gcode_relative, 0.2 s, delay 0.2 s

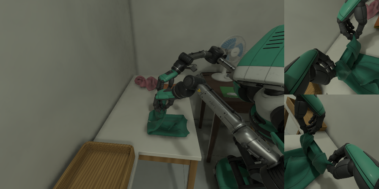R 625 -62 166, 17 11 -98, 83 51 20, 0, tips 17 42 123, 22 58 126, 4 57 125, -12 51 122, -28 53 110. L 620 83 166, 18 -10 -98, -85 48 -20, 0, tips 16 -43 122, 21 -58 125, 4 -55 125, -12 -51 122, -28 -54 109. Base. Camera 578 640 553, 21 -85 -48, -98 -19 -9

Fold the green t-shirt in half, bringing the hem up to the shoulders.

T1 G91 G1 X-17.1 Y-0.3 Z-17.1 A1.3 B-2.1 C-0.1 S0.0
T2 G91 G1 X-17.2 Y-0.3 Z-16.5 A-1.3 B-2.2 C0.1 S0.1
